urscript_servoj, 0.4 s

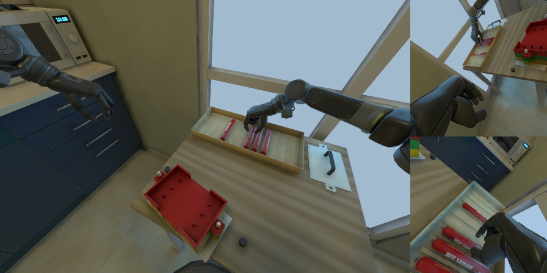R joints 105 46 -102 71 121 -55 -45, 621 -240 852, 0 0 -100, 50 86 0, 11, tips 15 28 125, 15 66 126, 6 44 74, -10 40 66, -21 39 60. L joints 95 53 -59 76 107 -91 -43, 553 302 991, -1 0 -100, -36 93 0, 18, tips 15 -30 125, 21 -63 126, 4 -63 125, -13 -63 122, -28 -65 109. Torso joints 186. Base. Head -3 35. Camera 162 -5 1272, 71 -5 -70, -6 -100 1
servoj([1.8257, 0.8005, -1.7722, 1.2386, 2.1153, -0.9630, -0.7787]) # right
rq_move(225) # right
set_thumb([0.015, 0.028, 0.125]) # right
set_index([0.015, 0.066, 0.126]) # right
set_middle([0.006, 0.044, 0.074]) # right
set_ring([-0.010, 0.040, 0.066]) # right
set_little([-0.021, 0.039, 0.060]) # right
servoj([1.6638, 0.9308, -1.0213, 1.3190, 1.8715, -1.5855, -0.7432]) # left
rq_move(208) # left
set_thumb([0.015, -0.030, 0.125]) # left
set_index([0.021, -0.063, 0.126]) # left
set_middle([0.004, -0.063, 0.125]) # left
set_ring([-0.013, -0.063, 0.122]) # left
set_little([-0.028, -0.065, 0.109]) # left
set_torso([0.186])
set_base([0.000, 0.000, 0.0000])
set_head([-0.0596, 0.6137])

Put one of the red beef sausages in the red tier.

servoj([1.8077, 0.8039, -1.7691, 1.2381, 2.1115, -0.9529, -0.7880]) # right
rq_move(227) # right
set_index([0.015, 0.065, 0.125]) # right
set_middle([0.006, 0.043, 0.074]) # right
set_little([-0.021, 0.039, 0.059]) # right
rq_move(209) # left
set_ring([-0.013, -0.062, 0.122]) # left
set_head([-0.0583, 0.6118])
